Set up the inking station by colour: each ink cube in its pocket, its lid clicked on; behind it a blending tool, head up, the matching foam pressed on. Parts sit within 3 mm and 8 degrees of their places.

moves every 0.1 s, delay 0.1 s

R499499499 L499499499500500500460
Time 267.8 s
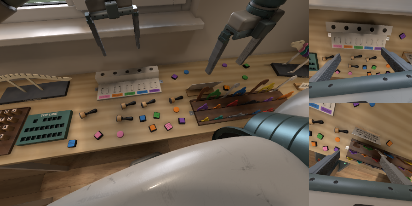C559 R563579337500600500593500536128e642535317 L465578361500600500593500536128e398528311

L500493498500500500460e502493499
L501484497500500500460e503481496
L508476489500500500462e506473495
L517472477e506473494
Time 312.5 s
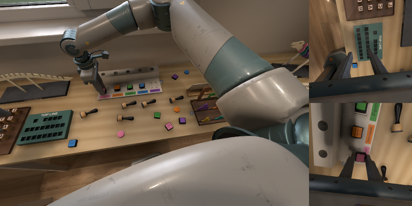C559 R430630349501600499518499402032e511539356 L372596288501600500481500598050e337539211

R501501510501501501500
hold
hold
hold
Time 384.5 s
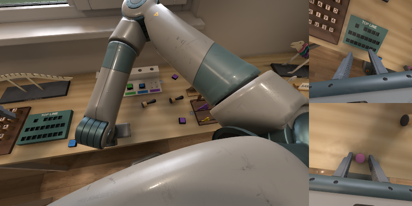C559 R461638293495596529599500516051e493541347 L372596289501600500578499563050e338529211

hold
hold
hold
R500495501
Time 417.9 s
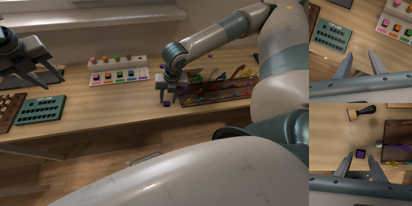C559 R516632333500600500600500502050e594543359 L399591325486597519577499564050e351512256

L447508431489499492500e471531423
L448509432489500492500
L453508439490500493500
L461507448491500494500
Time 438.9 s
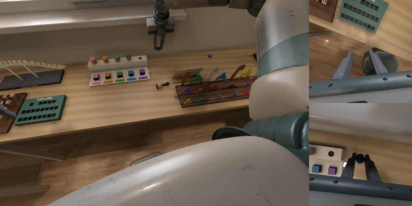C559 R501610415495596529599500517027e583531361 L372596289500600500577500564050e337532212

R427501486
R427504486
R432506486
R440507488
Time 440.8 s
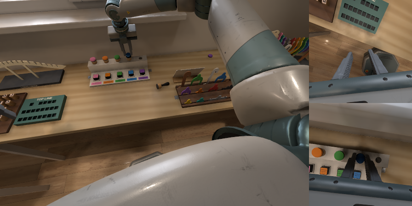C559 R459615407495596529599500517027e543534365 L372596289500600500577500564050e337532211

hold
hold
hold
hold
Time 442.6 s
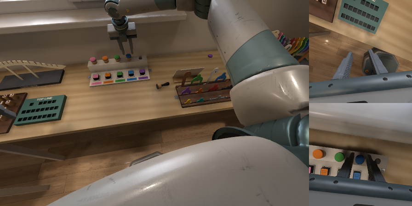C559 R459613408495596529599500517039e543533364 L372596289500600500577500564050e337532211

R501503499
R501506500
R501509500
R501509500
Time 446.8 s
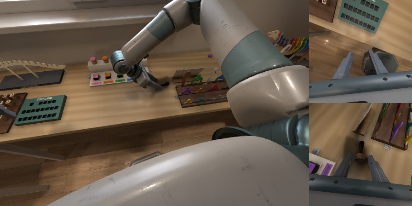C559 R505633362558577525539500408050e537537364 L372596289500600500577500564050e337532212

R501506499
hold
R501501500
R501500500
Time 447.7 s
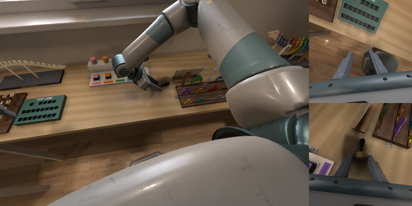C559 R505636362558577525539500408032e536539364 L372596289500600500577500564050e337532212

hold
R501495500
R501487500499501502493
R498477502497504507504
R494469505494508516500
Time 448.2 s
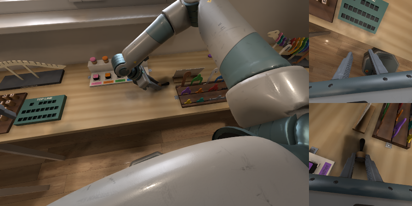C559 R505635362558577525539500408031e536538364 L372596289500600500577500564050e337532212

R490462511492513525500
R487457515491517532500
R483454521491519536500
R479454525493519537500
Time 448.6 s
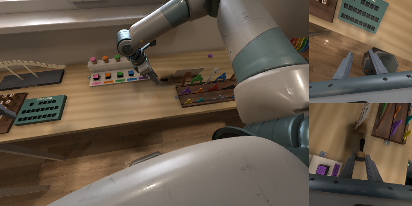C559 R502624365540591512527500404031e554531365 L372596289500600500577500564050e338532212

R475458532495519538500e569502490
R473464539498519539500e561509489
R471471546500519539500e556517489
R470479552502519540500e548525490
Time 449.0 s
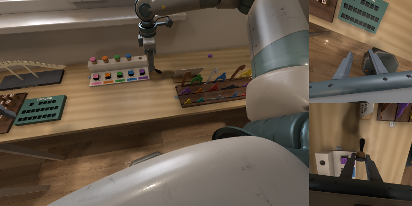C559 R494610375499600500505500400031e578530362 L372596289500600500577500564050e337532211

R470486555504520539500
R470491558507520539500
R473495555509519536500
R477497549509516532500
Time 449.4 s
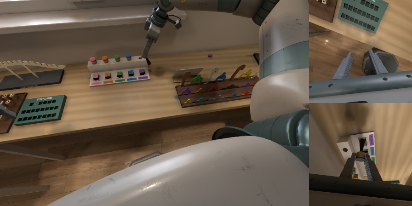C559 R483603393457590508482500402031e593539359 L372596289500600500577500564050e337532211

R483500538508512524500
R488504526505507515500
R492506515
hold
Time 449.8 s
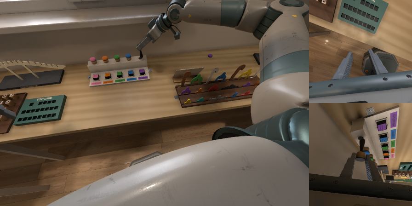C559 R477603407434572523467500406031e599549357 L372596289500600500577500564050e337532211

R498502502
hold
hold
hold
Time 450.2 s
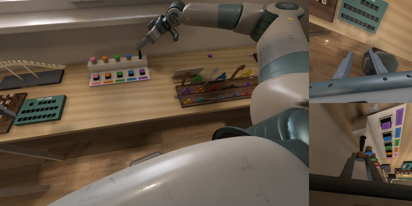C559 R475604409433570524466500406031e598550357 L372596289500600500577500564050e337532211

R500502498
R500505497
R500508497
R500512498
R501518499e498505501
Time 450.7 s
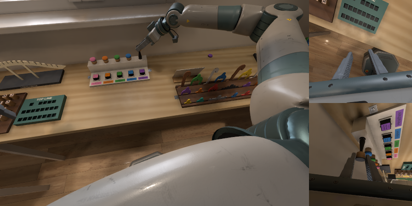C559 R475606409433570524466500406031e598551357 L372596289500600500577500564050e337532211

R501524499e497510501
R501526499e497511501
R501525499e497512501
R501521499
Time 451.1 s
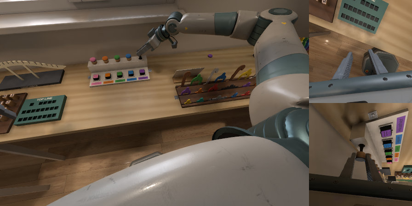C559 R475615409433570524466500406031e597554358 L372596289500600500577500564050e337532211

R501516499
R500510499
R500506499
hold
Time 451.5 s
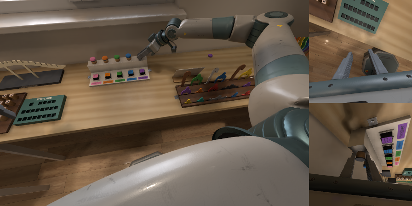C559 R475620409433570524466500406031e597556358 L372595289500600500577500564050e337532211

hold
hold
R501500499500500500519
hold
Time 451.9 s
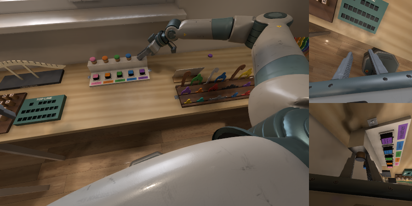C559 R475620409433570524466500406036e597557358 L372595289500600500577500564050e337532211

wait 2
R501497499
R505491498
R511482494500498499500
R521474484499493495500
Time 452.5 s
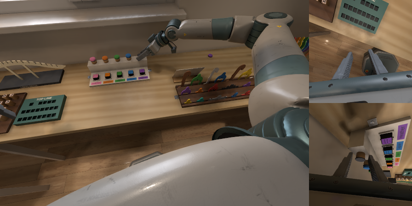C559 R475620409433570524466500406050e597557358 L372595289500600500577500564050e337532211

R531468473498486491500
R543467463497480486500
R555469459497477484500
R567476466497475482500
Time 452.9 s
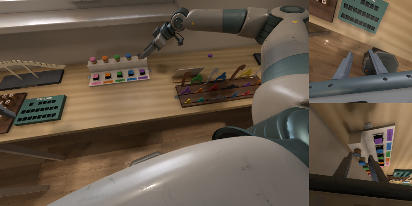C559 R484611402437576515478501403050e604551355 L372595289500600500577500564050e337532211

R576483477498474482500e522483486
R581490491499474482500e518486488
R584494502501474482500e514487490
R585498509502474481500
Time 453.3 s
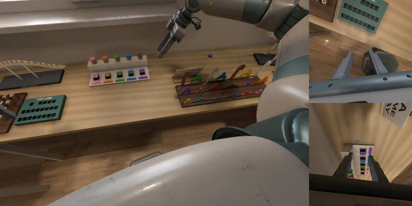C559 R508604394452587498506501400050e612545349 L372595289500600500577500564050e337532212

R585499514504474481500
R584501517505474482500
R584503520506474482500
R583507524508474483500e508497494
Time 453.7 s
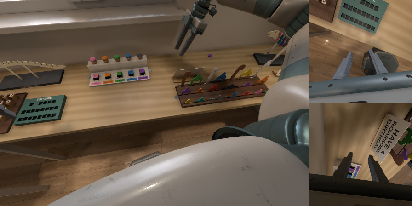C559 R535604398472595491536501407050e617543346 L372596289500600500577500564050e337532211

R581511527509474483500e508496493
R579516532511475484500
R575522536512475484500
R570528540513475485500
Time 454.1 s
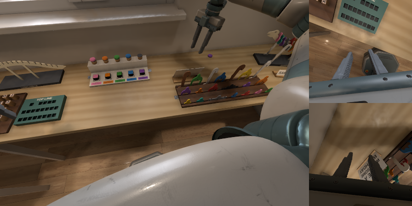C559 R562607407492600495562501421050e620542343 L372596289500600500577500564050e337532212

R565533544514475486500
R559538547515474488500
R554540548515475489500
R546538544515477491500
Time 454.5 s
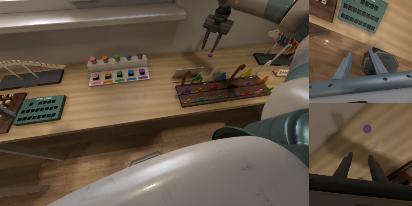C559 R583617421506599510582501442050e623545341 L372595289500600500577500564050e337532212

R538533538513481493500e503512497
R527524528510487495500
R518515519
R510508510
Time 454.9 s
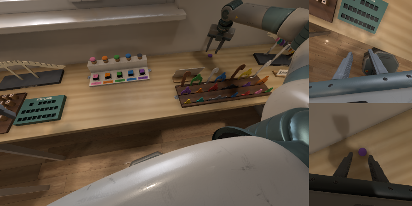C559 R597629434510596525593500463050e624550340 L372596289500600500577500564050e337532211

hold
hold
hold
R501506500
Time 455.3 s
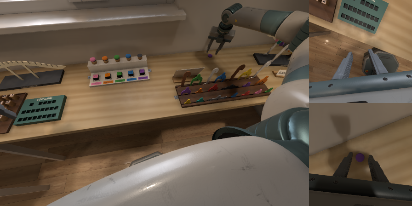C559 R599632437510595528594500465050e624551341 L372596289500600500577500564050e337532211

R501513501500499500500
R500517501
R500515500
R500510499
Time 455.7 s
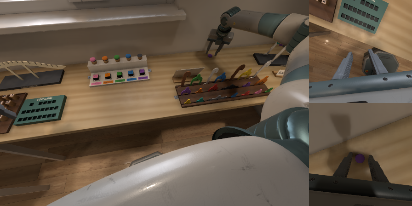C559 R599636438510596528594500466050e623553341 L372596289500600500577500564050e337532211

R500506499
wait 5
R499500499
hold
hold
R499500499500500500476
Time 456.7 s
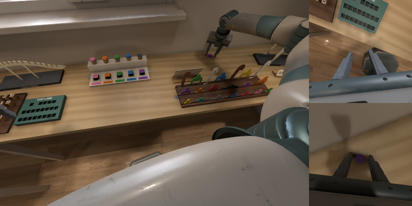C559 R599638438510595528594500466050e623554342 L372596289500600500577500564050e337532212

hold
hold
hold
R500498499
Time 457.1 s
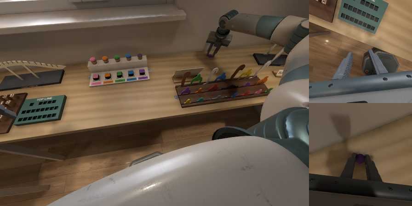C559 R599638438510595528594500466028e623554342 L372596289500600500577500564050e337532212

R499491498
R496481495500499500500
R487470487501497500500
R476463477500495500500
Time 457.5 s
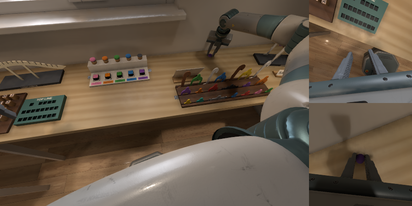C559 R598637437510595528594500466027e623553341 L372596289500600500577500564050e337532211

R464459467500494500500
R456457461500493500500
R450459457500492500500
R445461456499491500500e503484496
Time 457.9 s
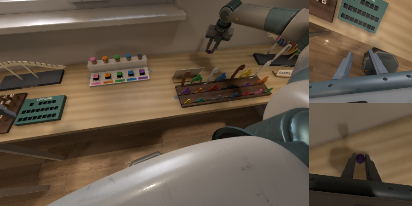C559 R589624428509595529596500472027e628549337 L372596289500600500577500564050e337532212

R441467458499491500500
R436471462499491500500
R432478466499492500500
R428483470499492500500
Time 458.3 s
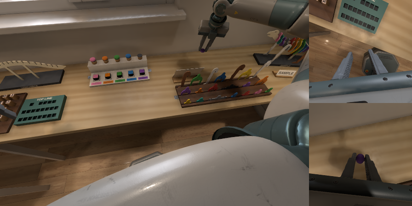C559 R570612415506595530598500482027e628544337 L372596289500600500577500564050e337532212

R425490474499491500500
R423494478499491500500e459489531
R422498483500491501500
R422500488500492501500
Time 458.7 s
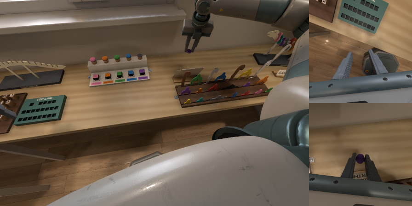C559 R545608406503595530600499492027e618541345 L372596289500600500577500564050e337532212

R422502493500492501500
R421504498500491500500
R421505502500491500500e435497529
R422505506500491500500
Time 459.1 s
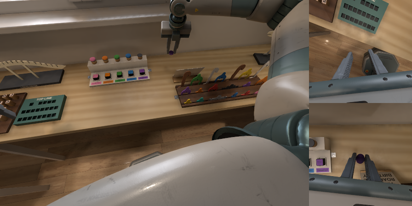C559 R519608403500595530600499501027e600539356 L372595289500600500577500564050e337532212

R423506510500492501500
R425507513500492501500
R433507513500492501500
R444505512501493501500
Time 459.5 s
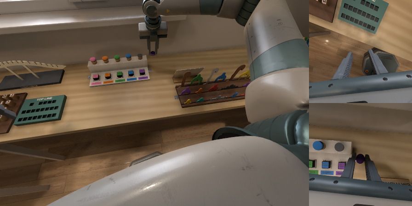C559 R493611405498596529599499511027e577539364 L372596289500600500577500564050e337532212

R460503509
R474502506
R486501503
hold
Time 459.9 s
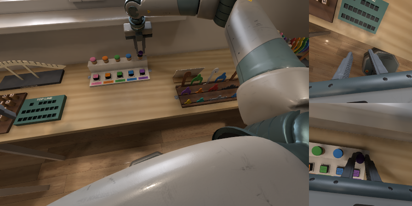C559 R477613409496595529599499517027e562541366 L372596289500600500577500564050e337532211

R499499500
hold
hold
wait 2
R503498500
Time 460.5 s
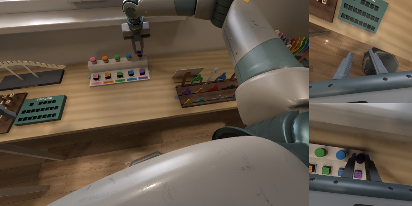C559 R475613409495595530599500517027e560541366 L372596289500600500577500564050e337532211

hold
hold
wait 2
R502503500
R503506500
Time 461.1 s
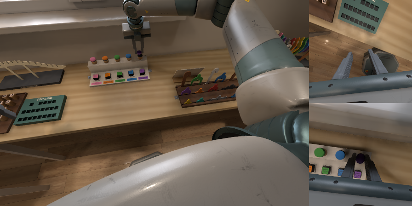C559 R475613409495595530599500517027e561541366 L372596289500600500577500564050e337532211

R504509501
R503508500
R502507500
hold
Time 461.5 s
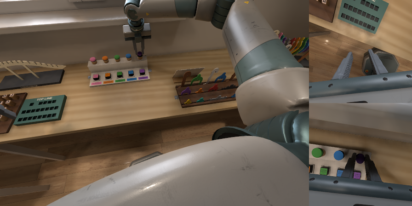C559 R476615410495595530599500517027e561542366 L372596289500600500577500564050e337532211

R501502499
hold
hold
hold
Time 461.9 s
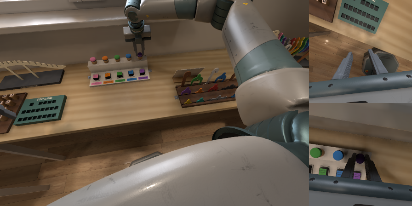C559 R476616410495595530599500517027e561543366 L372596289500600500577500564050e337532211

R501499499500500500512
hold
hold
R501499500
hold
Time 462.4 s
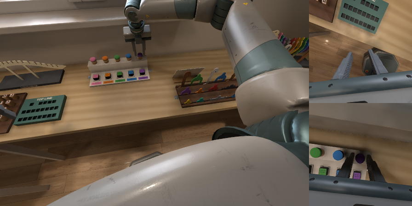C559 R476616410495595530599500517039e561543366 L372596289500600500577500564050e337532211

R501496500
R501493500
R501490501
R501490503
R501493503
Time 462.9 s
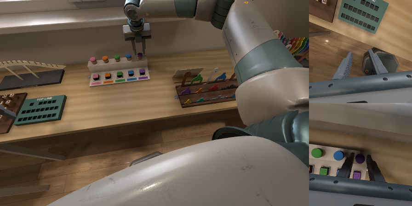C559 R476615410495595530599500517039e561542366 L372596289500600500577500564050e337532211

hold
hold
hold
R501499499500500500470
R501500499
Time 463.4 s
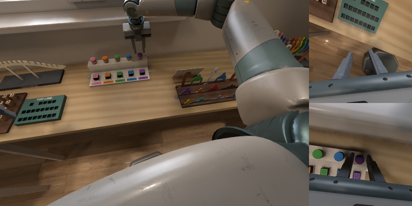C559 R476613411495595530599500517039e561542366 L372596289500600500577500564050e337532211

R501503500
R501506500
R501509500
R501509499
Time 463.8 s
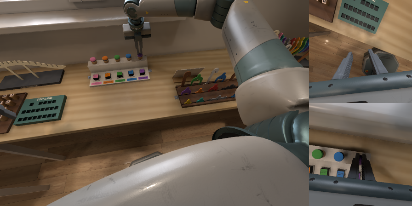C559 R476614411495595530599499517008e560542366 L372596289500600500577500564050e337532211

R501510499
R501508499
R501502499
R501496499
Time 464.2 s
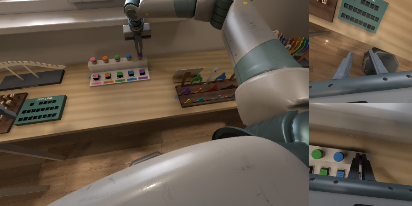C559 R476615412495595531599500517008e560543367 L372596289500600500577500564050e337532212

R501495499
hold
hold
hold
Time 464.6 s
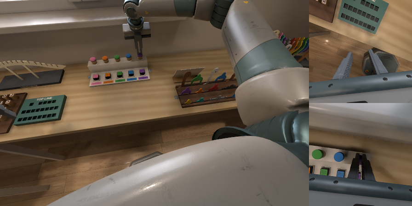C559 R476614411496595530599499517008e560542366 L372596289500600500577500564050e337532211

hold
hold
R503491499500500500540
R506481497500500500540
R513468492500500501540
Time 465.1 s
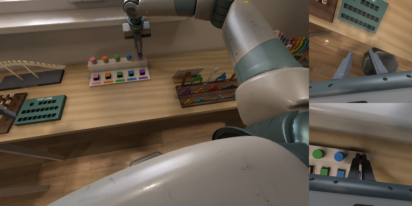C559 R476613411495595530599499517008e561542366 L372596289500600500577500564050e337532211

R521459486500500501512
R533454479e534473492
R541453474
R550461469
